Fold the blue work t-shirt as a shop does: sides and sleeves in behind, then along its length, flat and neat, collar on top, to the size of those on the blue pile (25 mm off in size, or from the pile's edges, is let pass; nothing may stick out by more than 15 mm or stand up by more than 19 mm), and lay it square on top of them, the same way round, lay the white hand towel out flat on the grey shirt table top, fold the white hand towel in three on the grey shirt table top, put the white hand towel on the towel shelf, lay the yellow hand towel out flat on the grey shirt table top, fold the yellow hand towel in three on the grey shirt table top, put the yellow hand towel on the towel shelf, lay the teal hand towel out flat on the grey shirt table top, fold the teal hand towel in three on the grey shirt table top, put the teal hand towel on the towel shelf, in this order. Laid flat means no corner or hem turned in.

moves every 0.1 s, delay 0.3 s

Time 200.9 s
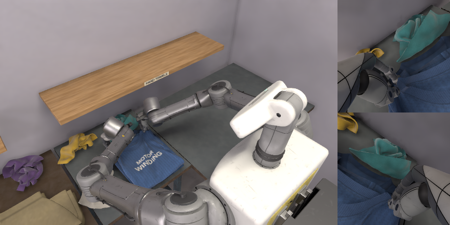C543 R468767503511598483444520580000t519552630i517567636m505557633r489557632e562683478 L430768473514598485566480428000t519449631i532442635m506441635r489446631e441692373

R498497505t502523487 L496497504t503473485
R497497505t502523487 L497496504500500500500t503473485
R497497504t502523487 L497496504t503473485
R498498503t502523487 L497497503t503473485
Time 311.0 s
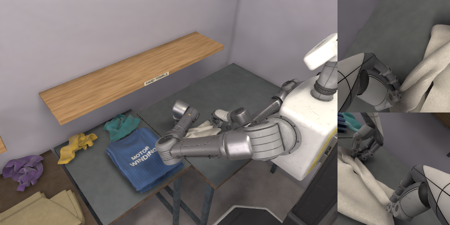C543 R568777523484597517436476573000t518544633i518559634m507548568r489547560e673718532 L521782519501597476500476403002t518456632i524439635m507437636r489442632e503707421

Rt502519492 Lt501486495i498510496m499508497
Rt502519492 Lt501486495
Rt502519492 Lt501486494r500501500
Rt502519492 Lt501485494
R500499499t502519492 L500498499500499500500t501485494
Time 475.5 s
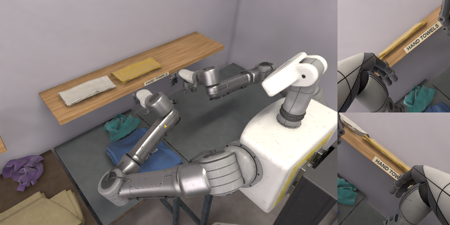C543 R512706514473593525434463566050t513518634i525583635m507584635r489584631e623687520 L473707481480593531548537420049t513482634i525416635m507416635r489415632e457705373

R495538500e499518492 L495538502499500499500
R496534501 L497534501
R497528502499500500500 L497528500
R499519502 L498520499500500500500
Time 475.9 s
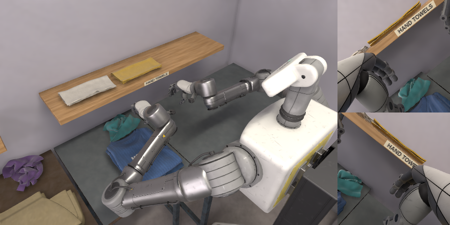C543 R510722515475594524434465566050t513518634i525583635m507584635r489584631e623694517 L470722482482594529549534420049t513482634i525416635m507416635r489415632e461712367

R500512502 L499512499
L500505499
R501501500
L500498500500500500500
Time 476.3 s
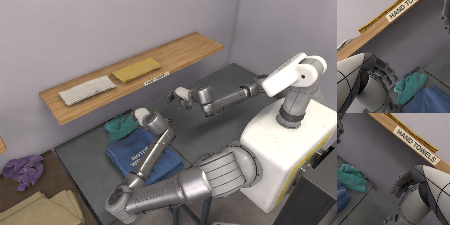C543 R509731516475594523434466566050t513518634i525583635m507584635r489584631e624699515 L469732482482594529549534420049t513482634i525416635m507416635r489415632e463716364

hold
hold
L501499499
hold
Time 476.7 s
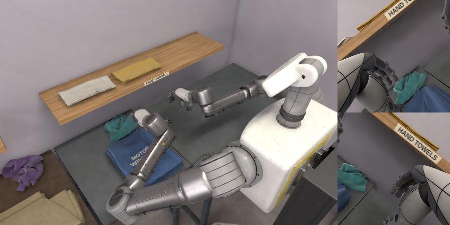C543 R509732516475594523434466566050t513518634i525583635m507584635r489584631e624699515 L469732482482594529549534420049t513482634i525416635m507416635r489415632e463716364

hold
R501500500
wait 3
R503502505499499499500m500499500 L506503500499499499500i500501500r500501500
R505507511498499498500t500501500i500499500m500498500r500499500 L511507501499498499500t500499500m500501500
R507513518497499497500t500505500i500498500m500499500 L518512504498497499500t500497500
R508518522497498496500t500502500i500499500m500499500r500499500 L522515505498497499500t500492499i500503500m500502500r500502500
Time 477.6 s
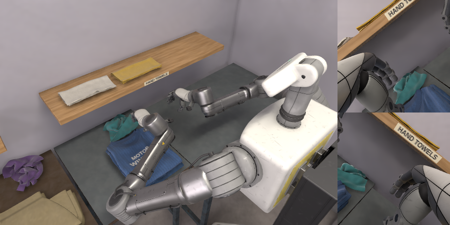C543 R509732516475594523433466566050t513518634i525583635m507584635r489584631e625699515 L469732482482594529549534420049t513482634i525416635m507416635r489415632e464716365

R508521526496498495500t500503500i500498500m500498500r500499500e509492504 L525518505498496498500t500501500i500499500m500499500e514512516
R509522527496498496500t500499500i500499500r500498500e508491505 L523518504498496498500t500496500i500503500m500502500e515512516
R509521526496498496500 L523518504497496499500t500502500i500501500e516512516
R510521525496499496500t500500499 L523517503497496499500t500501500i500501500m500501500r500501500
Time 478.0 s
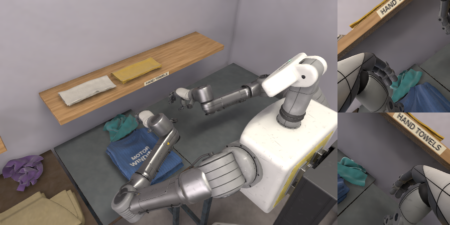C543 R512739524479596519430472566046t514521634i525582635m507583635r489583631e629697516 L476738484483595526553531421043t514477633i525418635m506418635r489417632e469721370

R507517519497499497500t500501500 L520514502498497499500m500501500
R505513513498499498500 L515510501498497499500
R502506507 L508505500
hold
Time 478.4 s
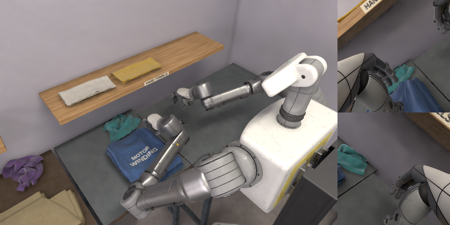C543 R515748535485598512427481566044t514521634i525581635m506581635r489582631e631695517 L485745485484596521558527423043t514479634i525419635m506419635r489418632e476726375

hold
hold
hold
hold
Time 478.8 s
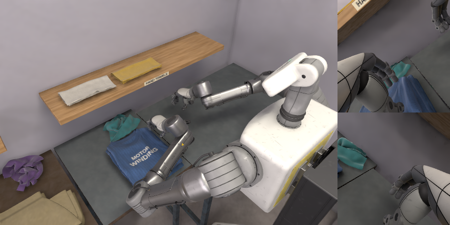C543 R516751537486598511427482566044t514521634i525581635m506581635r489582631e631695517 L488748486484597519560525424043t514479634i525419635m506420635r489419632e478727377

L500499499
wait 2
B500504500
L500499499 B500516501
B500533501
L496499496501500499500 B499546501
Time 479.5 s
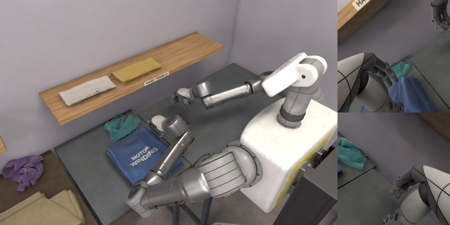C543 R516751537486598511427482566044t514521634i525581635m506581635r489582631e631695517 L488747485484597519560525424043t514479634i525419635m506420635r489419632e477727376

L495500494 B499551502
B499548502
B500538502
B500522501
